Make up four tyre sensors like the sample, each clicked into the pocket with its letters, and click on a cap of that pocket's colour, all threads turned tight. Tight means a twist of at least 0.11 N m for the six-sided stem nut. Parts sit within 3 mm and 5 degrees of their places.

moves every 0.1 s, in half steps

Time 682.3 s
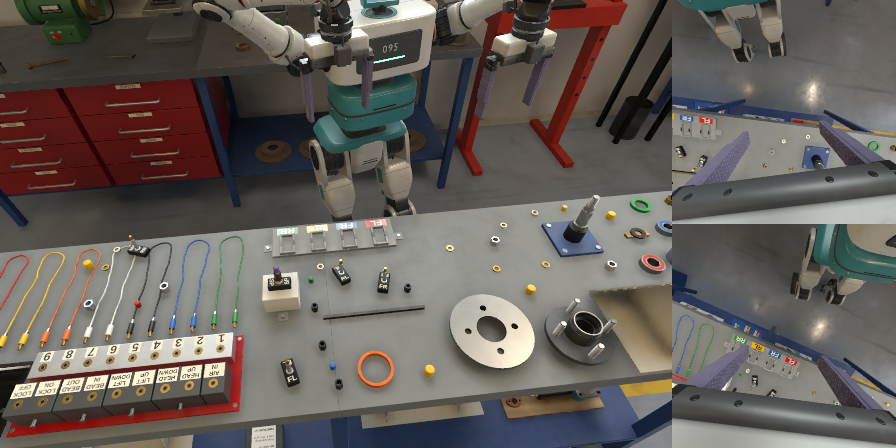C547 R497627461500600500593500537128e430571493 L598631468500600500593500537128e626579536

hold
B500500498
B500500492
B500500483
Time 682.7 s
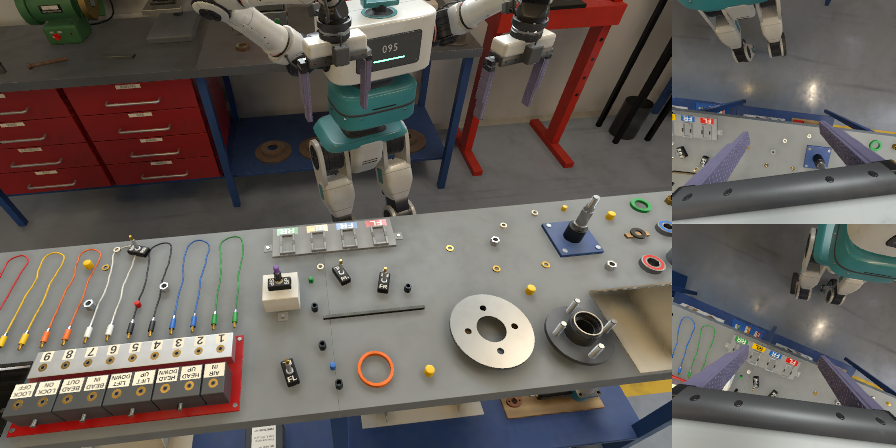C547 R496627462500600500593500536128e430571494 L597631468500600500593500537128e626579535

B500500474
R497500500 L498500499 B500500466
L498500499 B500500458
B500500451
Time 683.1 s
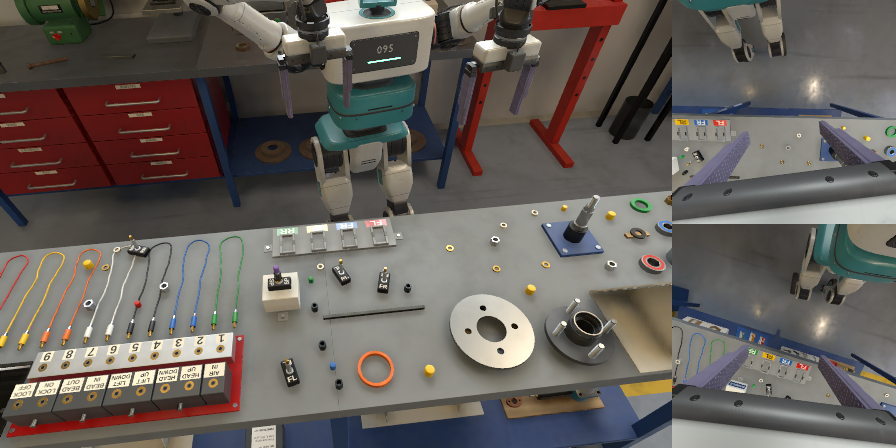C547 R485627465500600500596500527128e422571504 L586631460500600500596500527128e622579524

B500500444
L497500500 B500500438
B500500433
B500500429
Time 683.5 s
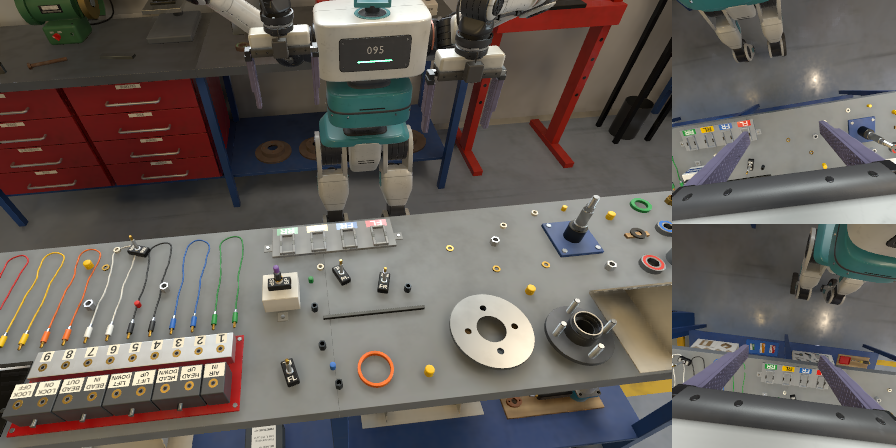C547 R464627475500600500600500506128e412571523 L561631449500600500600500506128e611579506

R499500502 B500500425
B500500422
B500500420
B500500419
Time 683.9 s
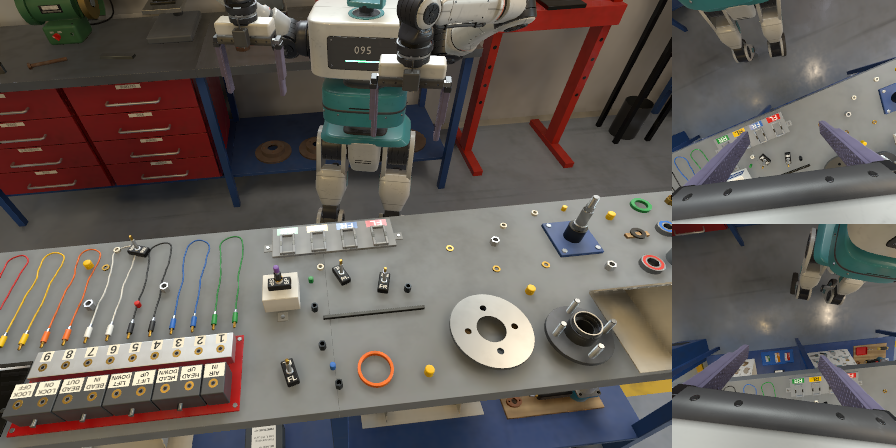C547 R443627491500600500598500481128e404572550 L531631443500600500598500482128e594579486

B500500419
B500500420
B500500421
B500500424
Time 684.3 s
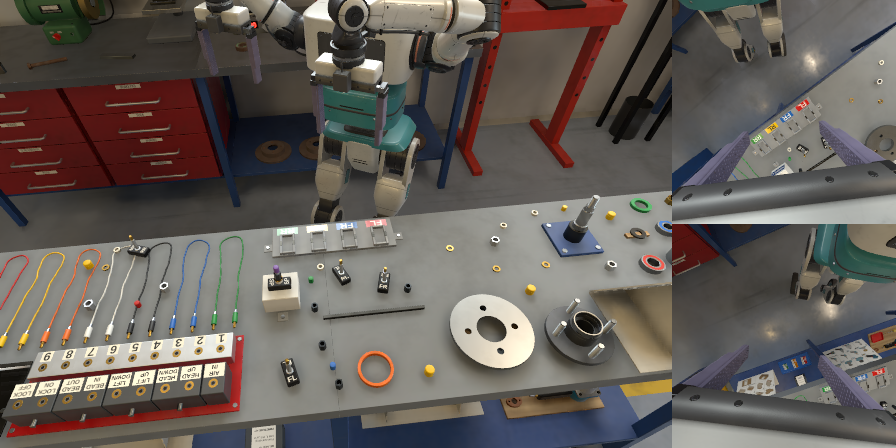C547 R428627510500600500592500461128e403572580 L503631443500600500592500461128e571579471

B500500428
B500500432
B500500437
B500500443
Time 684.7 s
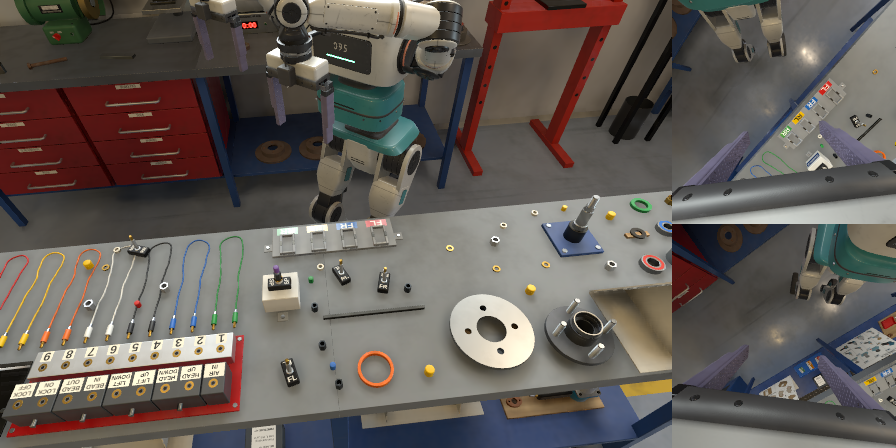C547 R417627530500600500582500442128e407572604 L477631450500600500582500443128e550579462

B500500449
L501500498 B500500456
R500500497 B500500464
B500500472
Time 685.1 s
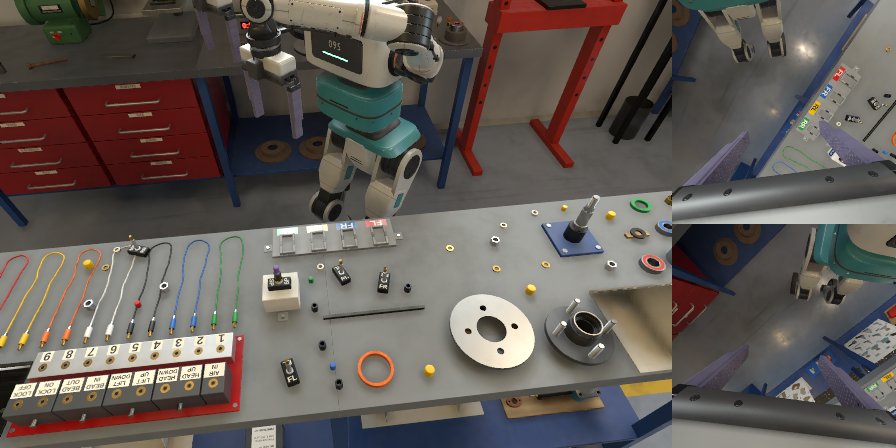C547 R413627545500600500573500432128e413572619 L461631457500600500573500432128e535579459

L501500498 B500500480
B500500489
R501500498 L501500498 B501500499
B508500510
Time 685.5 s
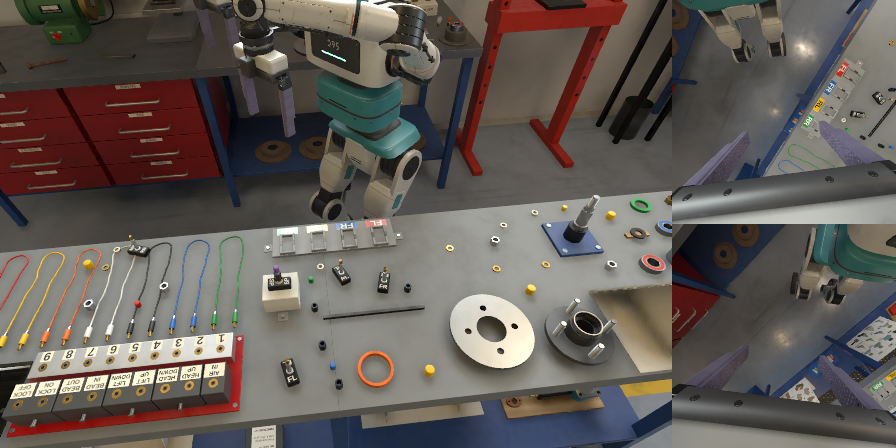C547 R412627549500600500570500429128e415571623 L457631459500600500571500429128e531579459

L501500498 B517500522
B528501535
B537502547
R499500494 L501502496 B544502557
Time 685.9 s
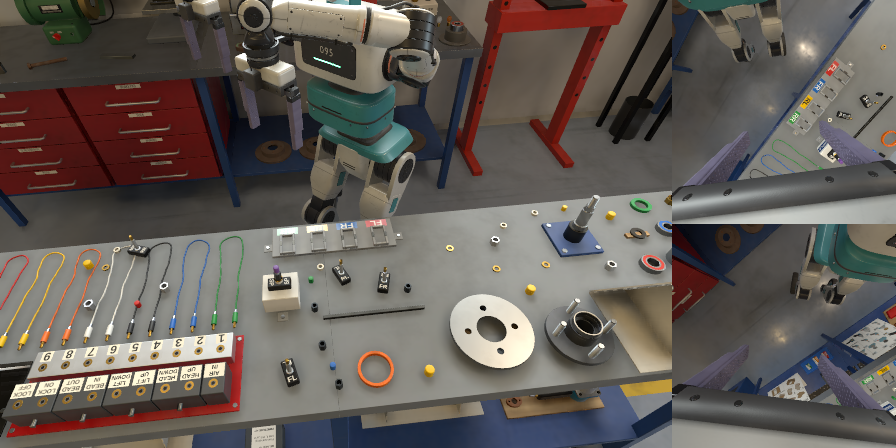C547 R406627525500600500579500438128e403571604 L462631442500600500579500438128e534579452

R501500496 B550503564
B554503570
B557504574
L501500498 B557504575
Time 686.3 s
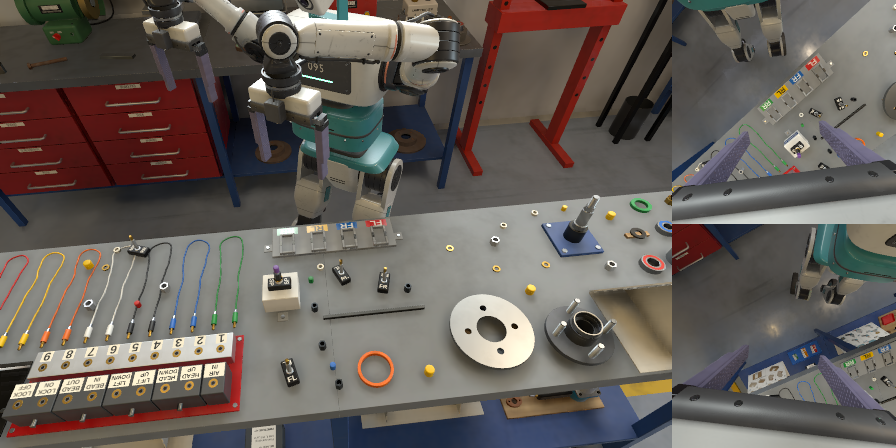C547 R403627488500600500589500454128e383571560 L474631417500600500589500454128e544579439

L503500500 B556504573
B553504569
B548503562
B542502554
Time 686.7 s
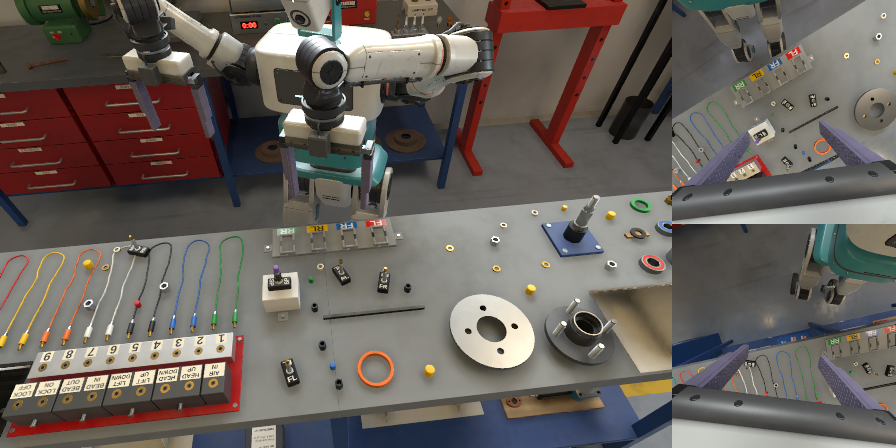C547 R409627443500600500597500476128e374571513 L495631390500600500597500476128e556579429

B534501544
L499498502 B525501533
B515501520
R499498504 L497498503
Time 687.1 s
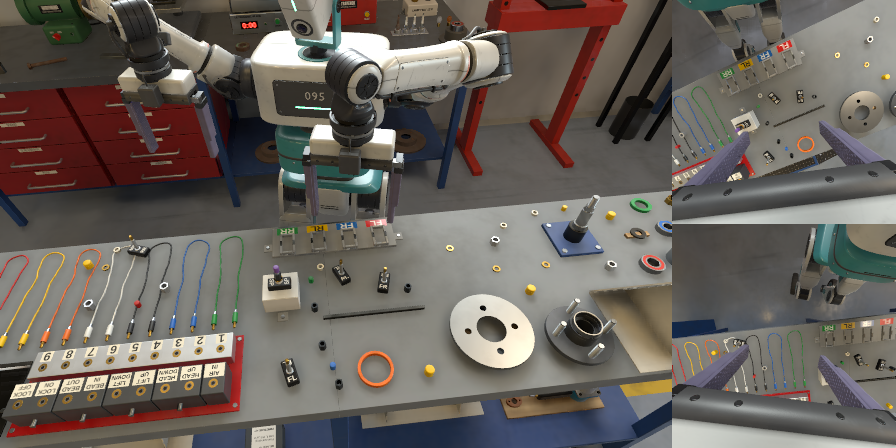C547 R414627426500600500599500484128e373571489 L504631381500600500599500485128e563579425

hold
hold
hold
hold
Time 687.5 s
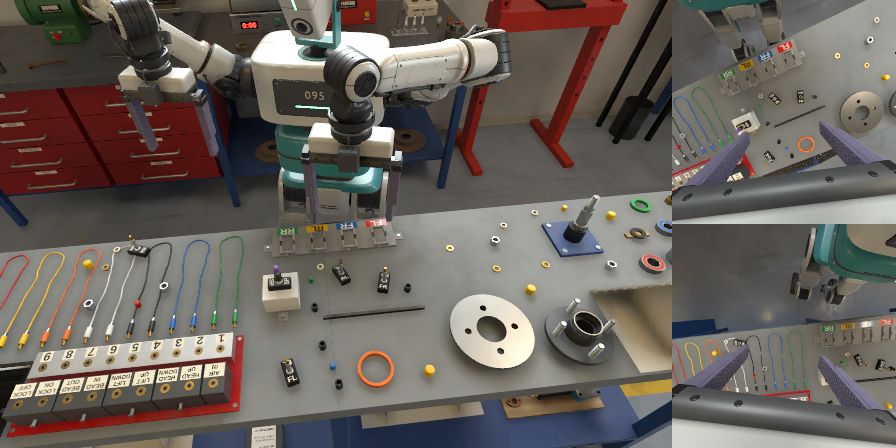C547 R414626427500600500599500484128e373571489 L503631382500600500599500484128e563579425

hold
R499500502
hold
hold
R497502503500498500494 L504502501
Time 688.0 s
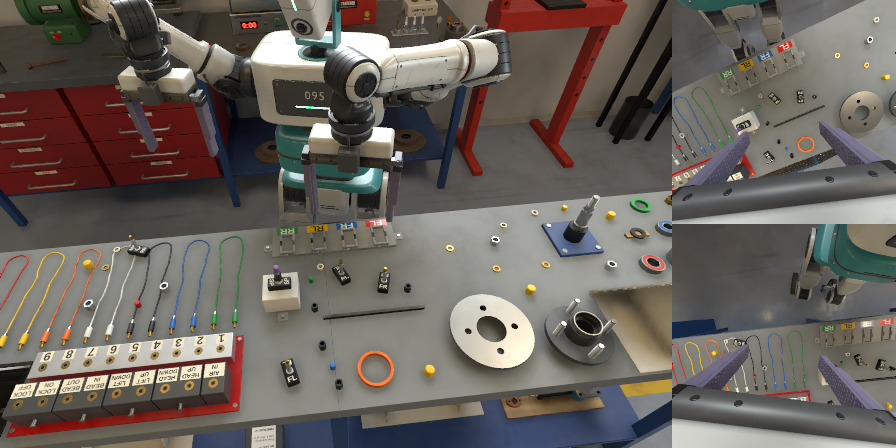C547 R414627427500600500599500484128e373571489 L503631382500600500599500484128e563579425

R486514517500494500500 L521510506
R472528534500488500483 L541520513500498500500
R457542553500480500500 L563532520
R446552564500476500482 L581540527500498500500
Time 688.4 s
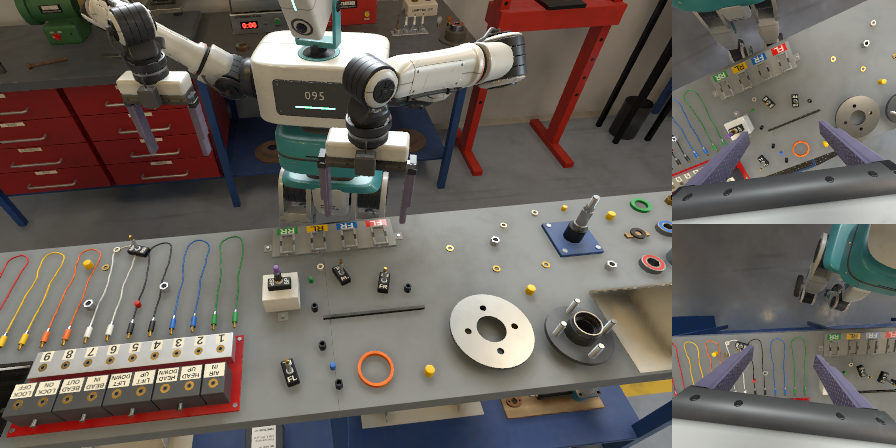C547 R408632434500600500600500493111e366578495 L512635384500600500599500485128e573581427

R442558569500474500500 L587542529e587524532
R441558570502472501489 L588542528500496500500e582526535
R441558570502474501500 L587544529e579532538
R444554566502476501500 L582542525501498498500
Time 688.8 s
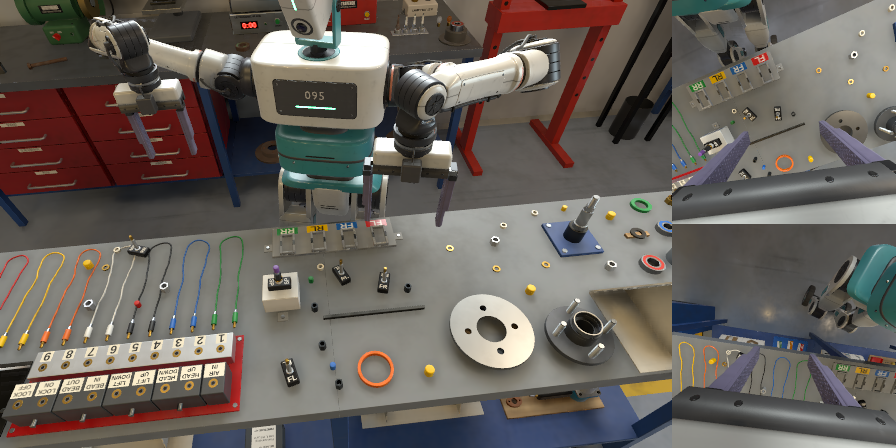C547 R397643448501600499599500511089e353601508 L529644389499600499599500487128e592588434

R466534539502484501500 L551524516
R487512513e500512510 L518508507
Re506474512
hold
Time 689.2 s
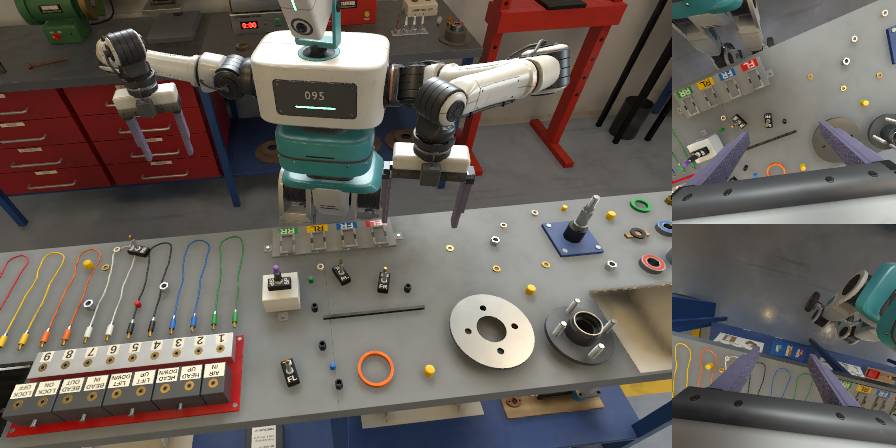C547 R391650455501600499598500521089e351610513 L538648392500600500599500488128e597591438

Re507474513
Re511466519
R500498500e512464520
Re515460523
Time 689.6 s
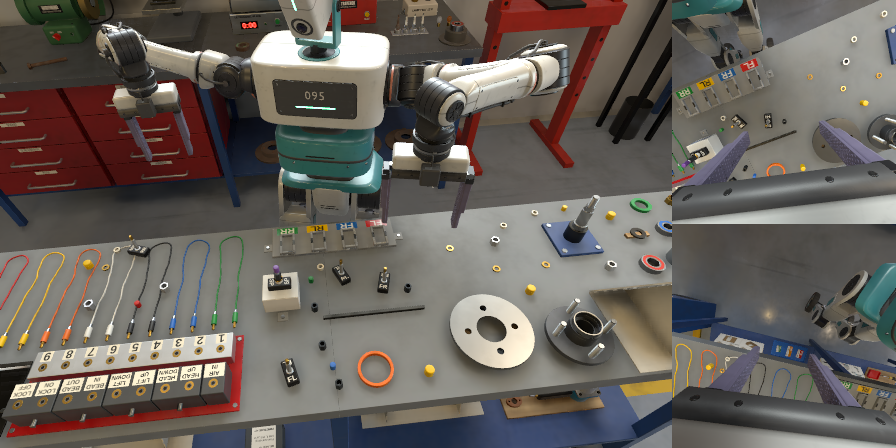C547 R391650455500600500598500521089e353604516 L538648392500600500599500488128e597591437

Re521450525
Re526446526
R500500500500500500500e531440528
R500500500e537438525
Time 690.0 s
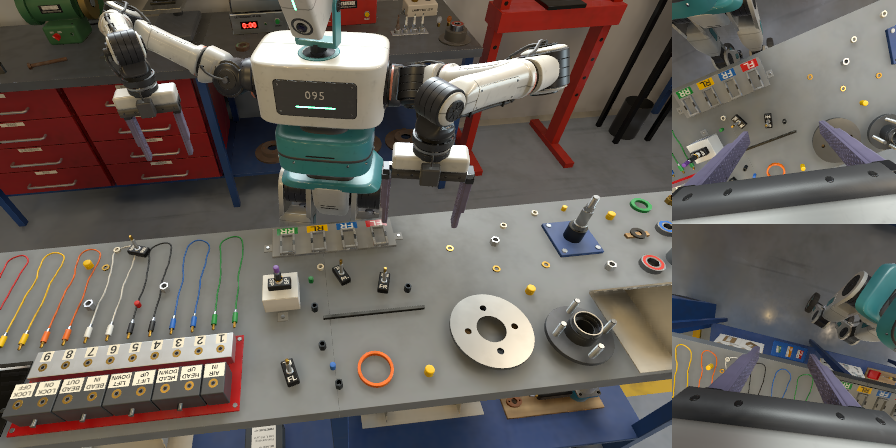C547 R391650455500600500598500521089e359592522 L538648392500600500599500488128e597591437

R497502503500498500489e537444525 L504502501
R477520525500490500500e522488546 L534516509500498500500
R456542552500480500478e506534572 L566532520
R446554567500476500500e512546587 L583540528500498500500
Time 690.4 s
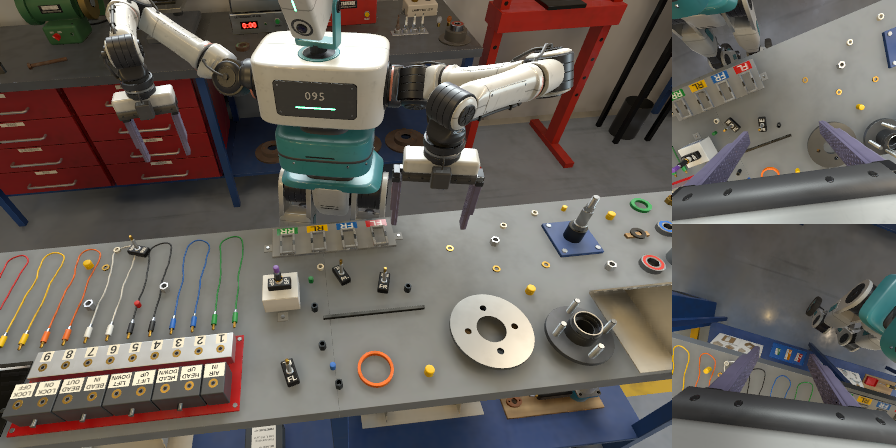C547 R387653458500600500597500526089e364589532 L543651393500600500599500489128e603595441

R443556570499474502473e530532591 L587542529500496500500
R442558572500472503500e543520586 L588544528
R441558570502472501488e546512573 L587544526501498498500
R440560562502470501500 L572536522501498498500
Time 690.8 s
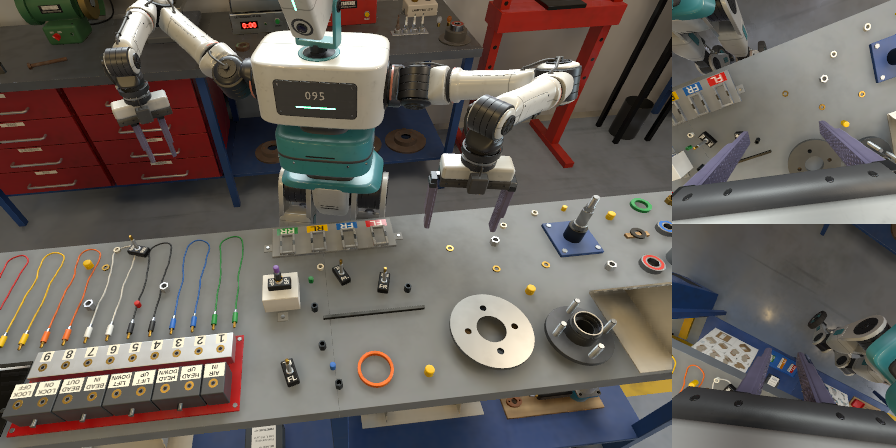C547 R374667476501600499588499547044e373594551 L564661400499600500600501491128e615607454

R440558546500466503500 L555526518501498498500
R454542494502464504500 L532516511
R477520433502464504500 L516508505
R493508397502468501500 L506504499
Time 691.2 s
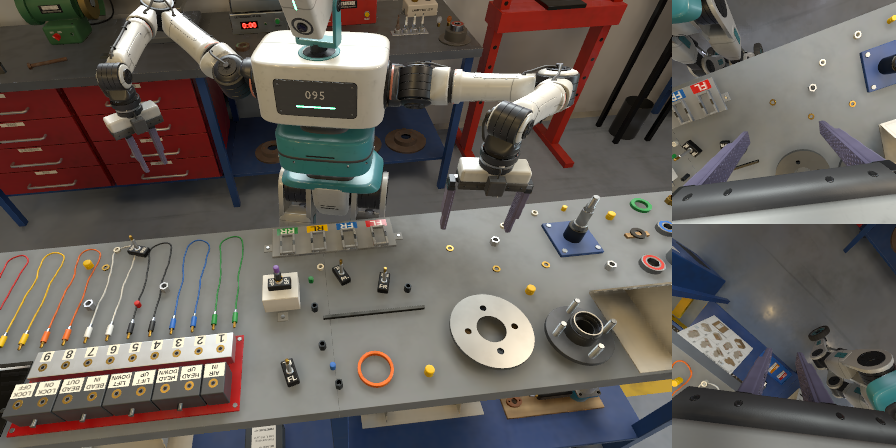C547 R364676474500600500573500568044e369598549 L573665403500600500600500492128e619613460

R501502390502472501497
R504498393499474502497
R504498393499474502500
R503498392499474502500
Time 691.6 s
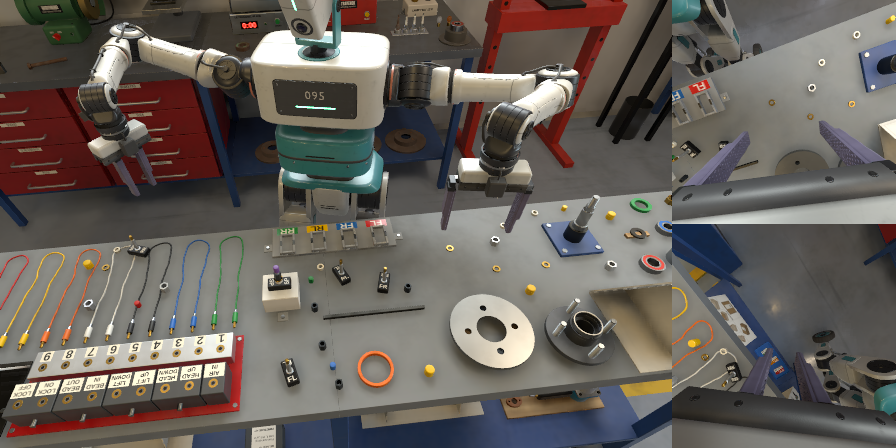C547 R365676451500600501557499582041e353612524 L573665403500600500600500492128e619614460

R504500390499472502500
R504500390499472502500e494606367
R504500393499474502500e511576375
R505504404499476502500e516536397
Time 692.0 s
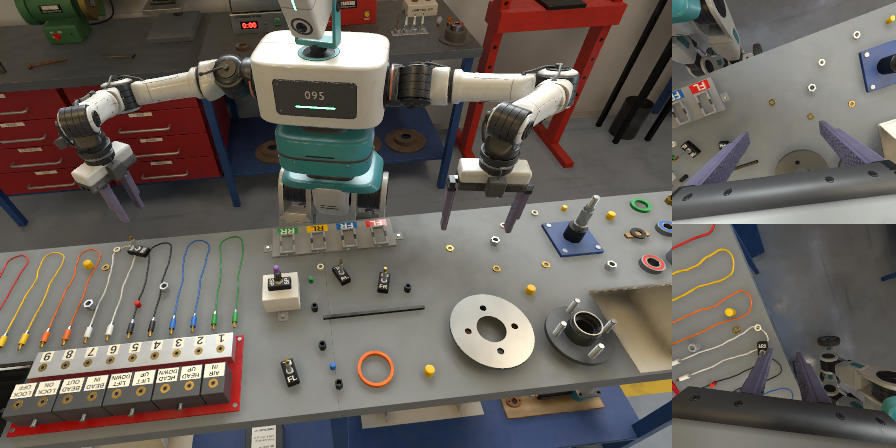C547 R365676427501600501540499592041e351634496 L573665403500600500600500492128e619613460

R504512421499480502500e515510427
R501512452499486502500e509496461
R498510480e502496491
R498506496e499500504
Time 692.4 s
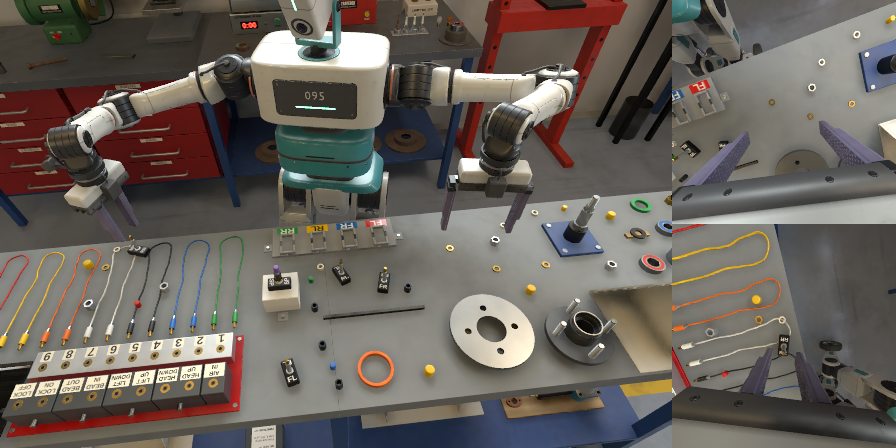C547 R366678415500600501530499596041e353635485 L573665403500600500600500492128e619613460

hold
hold
R500524500499496502500
R499548502499494502500
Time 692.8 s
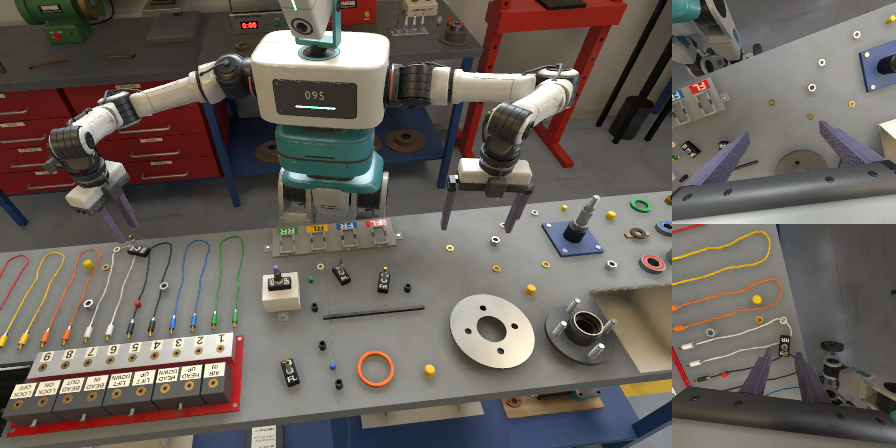C547 R366679415500600500529500596041e353635486 L573665403500600500600500492128e619613460

R499562502498494499500
R500564500498496499500
R500550500500496500500
R500530500
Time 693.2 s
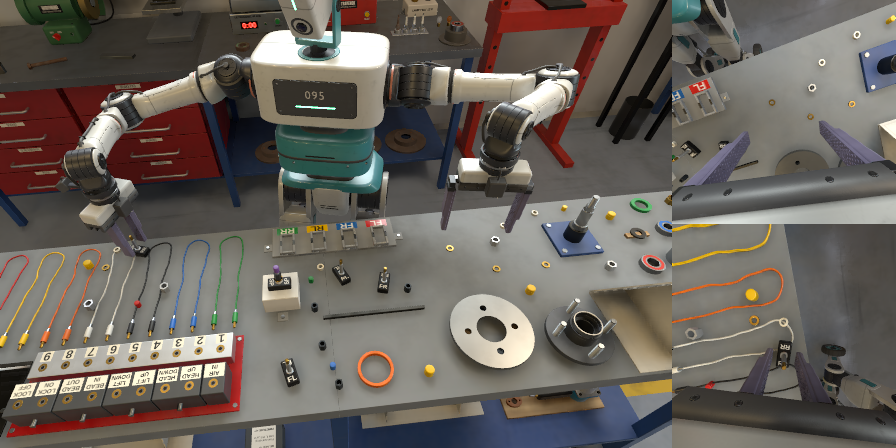C547 R366693416500600500525500597041e353638489 L573665403500600500600500492128e619613460

R500514500
hold
hold
R500498500500500500460
hold
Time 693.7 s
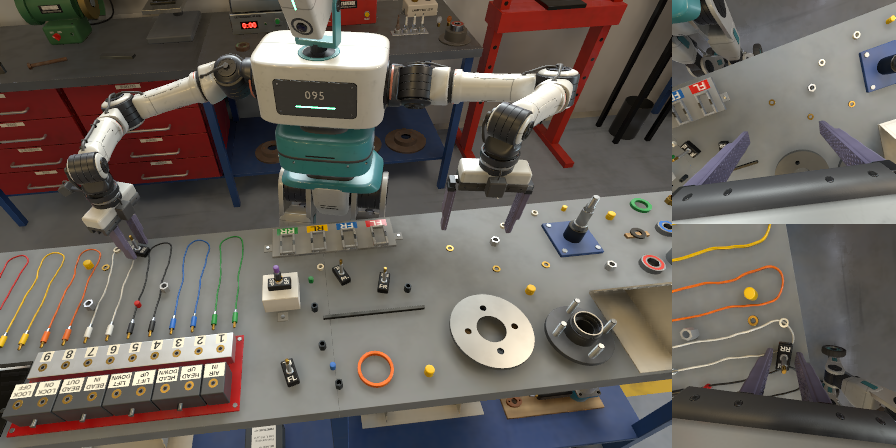C547 R366695416500600500525500597041e353639489 L573665403500600500600500492128e619613460

hold
hold
hold
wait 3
R506476499500506500500
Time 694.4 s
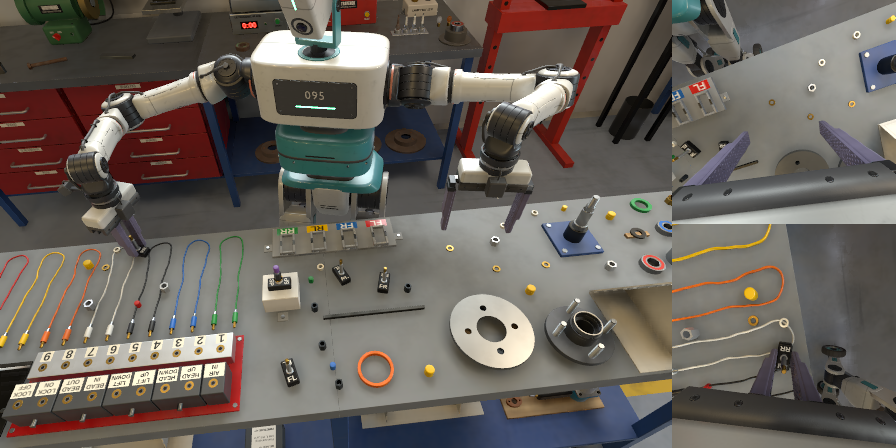C547 R366695416500600500525500597025e353639489 L573665403500600500600500492128e619613460

R513452500500514500500
R542446503500522500500
R573452502500530500500
R593470503500534500500e509498466
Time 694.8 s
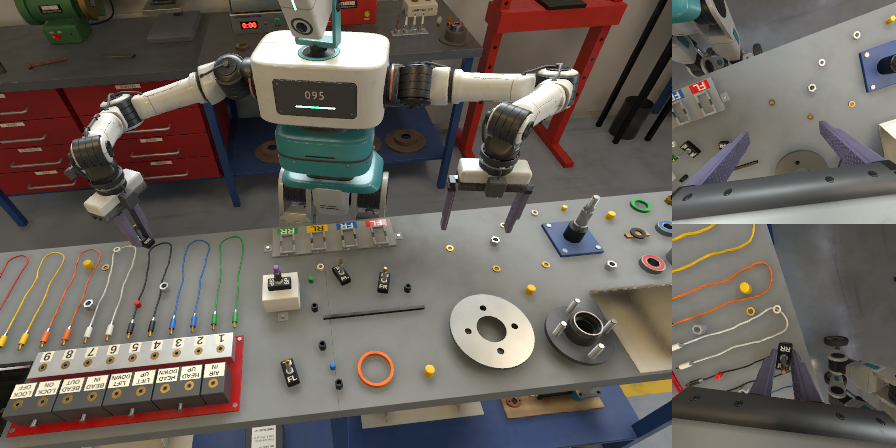C547 R375684416500600499540501592025e354638485 L573665403500600500600500492128e619613460

R601488505501536498500e511494460
R607496504501536498500e514488454
R607498504501536498500e516488451
R607496504500536497500e521490448
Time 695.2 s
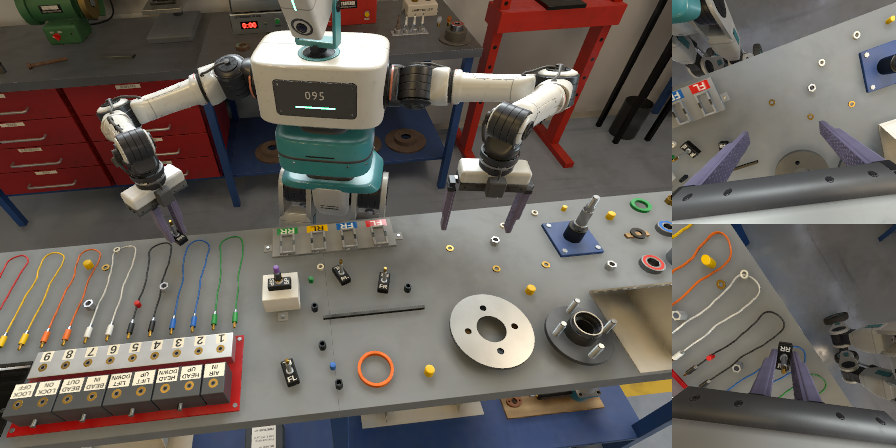C547 R395683416499600499560501580025e356636476 L573665403500600500600500492128e619613460

R607496504500536497500e525484443
R607496504501536498500e530478437
R606496503501536498500e540482432
R606496503500536497500e543480434
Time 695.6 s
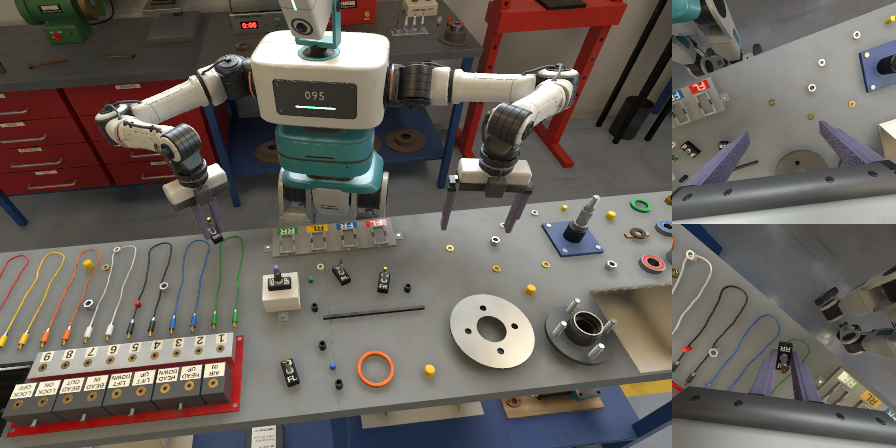C547 R418682417499600500580501560025e364632461 L573665403500600500600500492128e619613460

R606496503500536497500e551474433
R607496504501536498500e561480431
R606496503500536500500
R604500504498536499500
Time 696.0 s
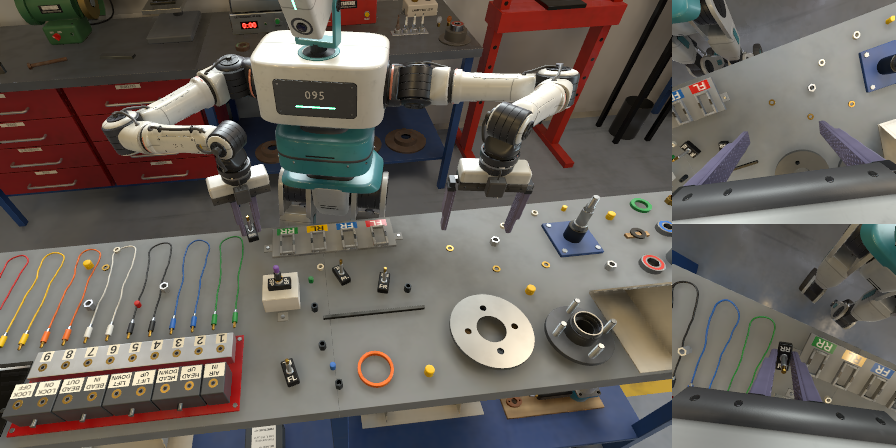C547 R445681418499600500594501533025e377628446 L573665403500600500600500492128e619613460

R600506504500534497500
R578524502500528497500
R553538501498522499500
R526532500498512499500
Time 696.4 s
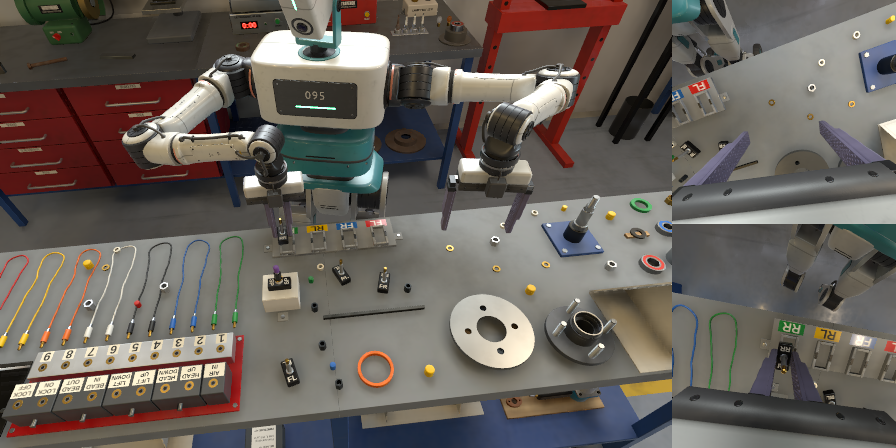C547 R461684418499600500599501514025e391630437 L573665403500600500600500492128e619613460

R507516501
R500504500501502498500
hold
R500500500500500500500
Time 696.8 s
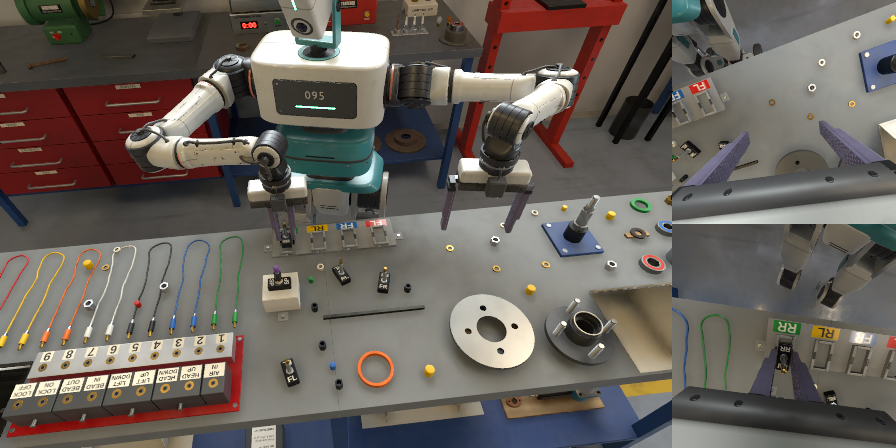C547 R463688418500600500600500510025e391632437 L573665403500600500600500492128e619613460

hold
R499502502501500498500
R500504503507500488500
R500508503513500477500
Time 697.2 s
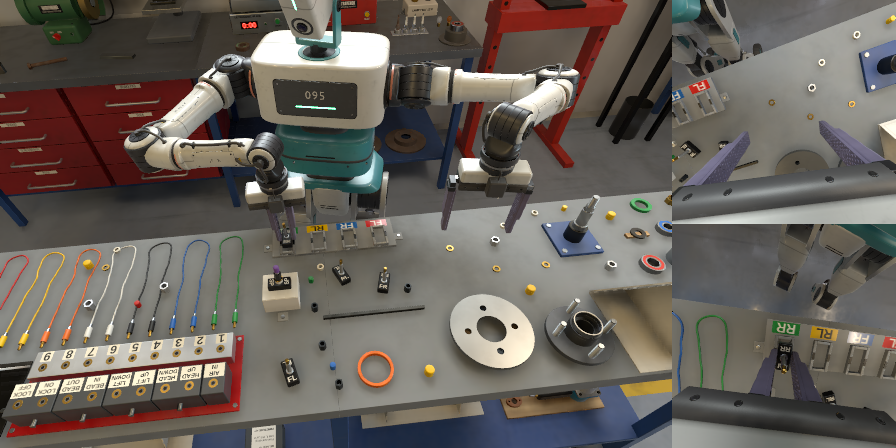C547 R463688419506600504599494510025e389633438 L573665403500600500600500492128e619613460

R499512502511500483500
R499514502
R498510496
R493504492
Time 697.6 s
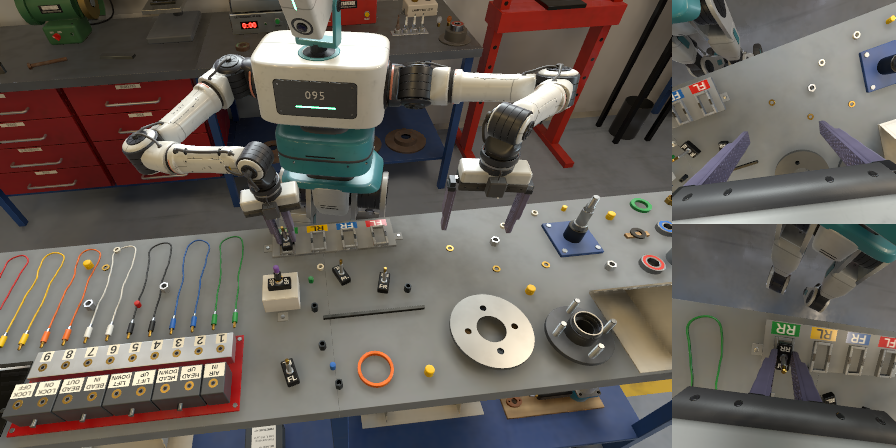C547 R463691419511599507599488510025e386636440 L573665403500600500600500492128e619613460

R495504493495500506500
R498506496489500514500
R501508496486500517500
R501510496490500512500
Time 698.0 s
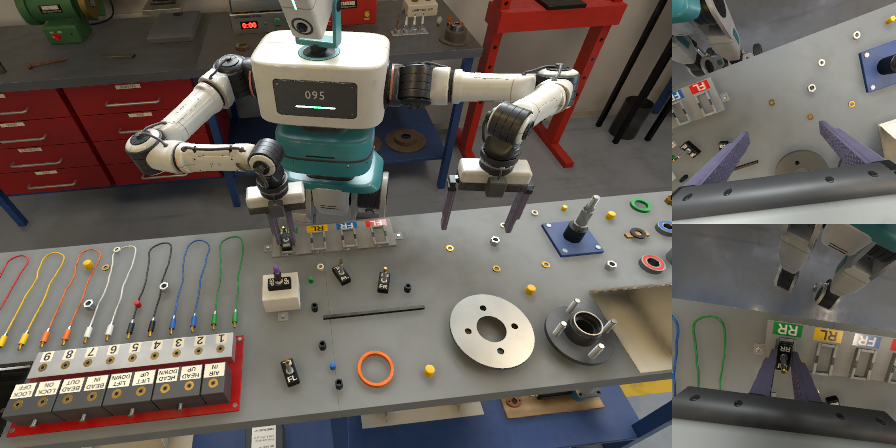C547 R463692419503600502599497510025e389635438 L573665403500600500600500492128e619613460

R501514498494500508500
R501516498
R501520498
R501524498
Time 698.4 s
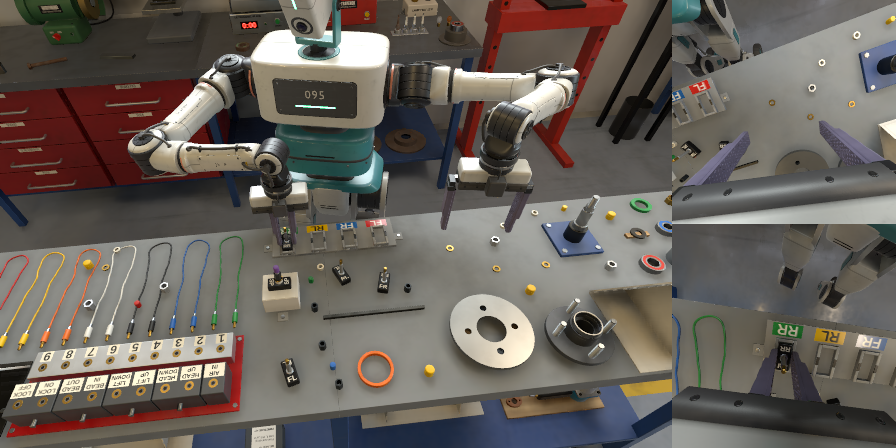C547 R463693419500600500599500510025e391635437 L573665403500600500600500492128e619613460

hold
hold
R500514497
R500506497
R500502497
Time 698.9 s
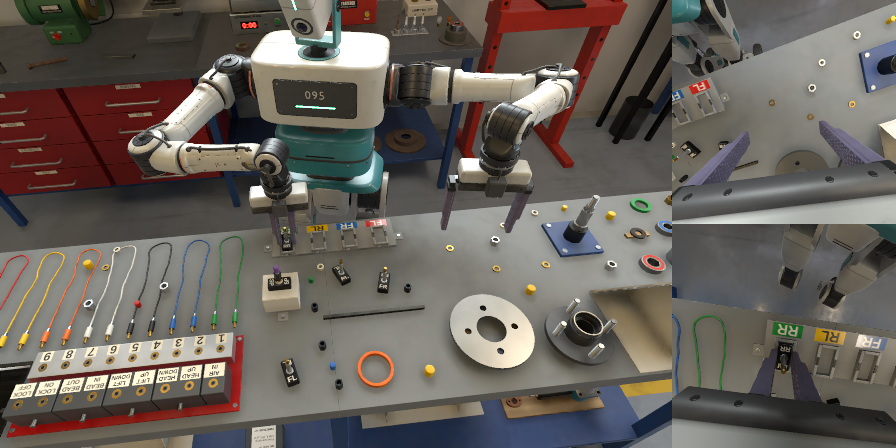C547 R463693419500600500599500510025e391635437 L573665403500600500600500492128e619613460

R500500497
hold
hold
R500500497500500500511
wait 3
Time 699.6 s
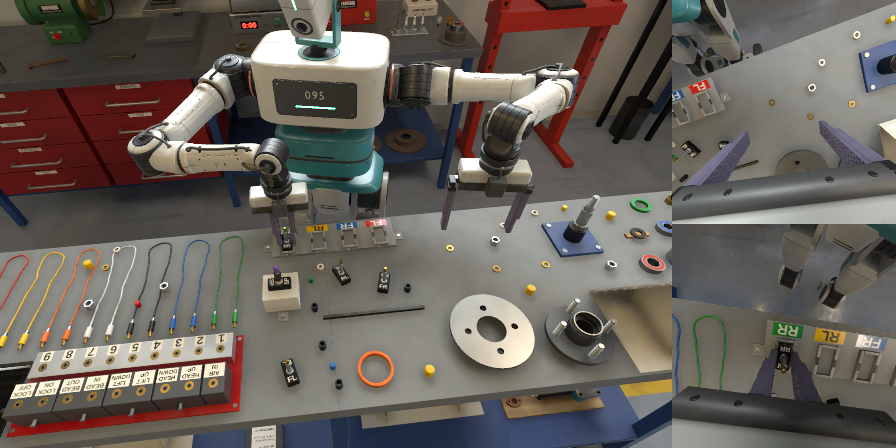C547 R463693419500600500599500510035e391635437 L573665403500600500600500492128e619613460

hold
hold
R502486501
R502462501500502500500
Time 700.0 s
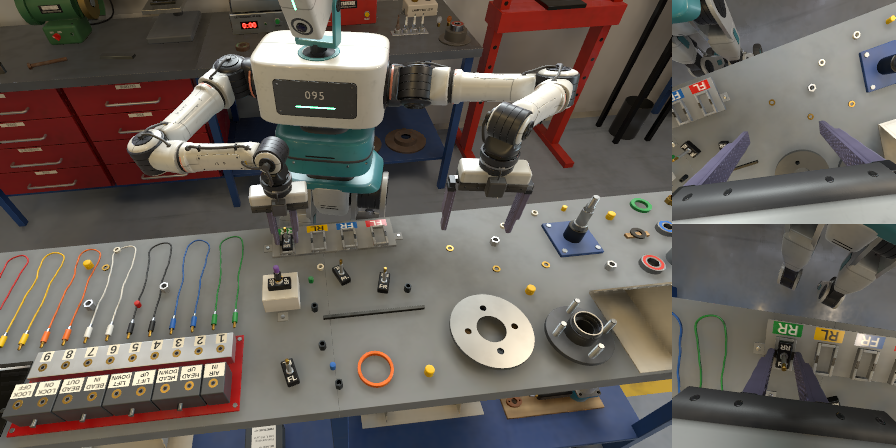C547 R463692419500600500599500510036e391634437 L573665403500600500600500492128e619613460

R494436501500504500500e494456498
R486414499500504500500e486426502
R460422499500506500500e466434516 Le498498499
R426454499500510500500
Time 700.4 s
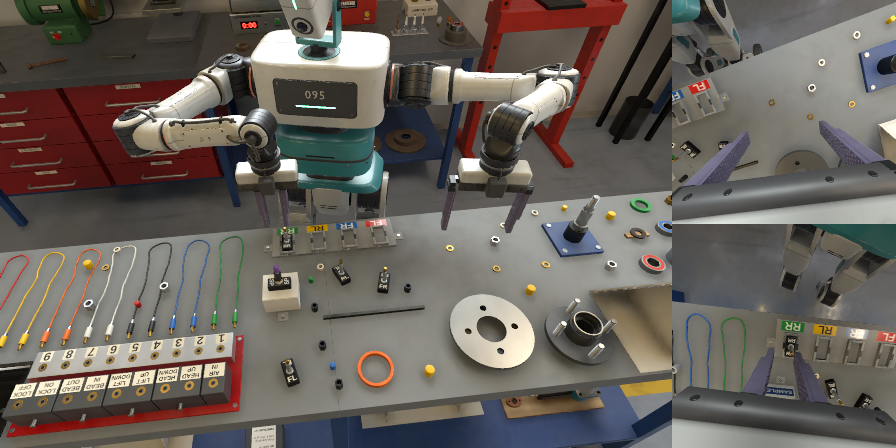C547 R457675418500600499600500506036e387622438 L573666403500600500600500492128e619613460

R402484498501510498500
R394502497503508500500
R393510499502508501500
R393512499500508503500
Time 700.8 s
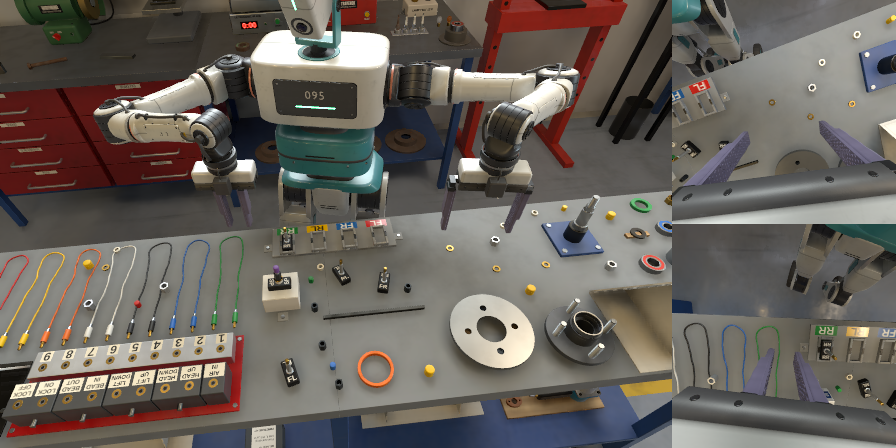C547 R433675418501600500600499499036e371623452 L573665403500600500600500492128e619613460

R393512499499508502500
R393512499500508500500
R394512497502508501500
R394510497500510503500
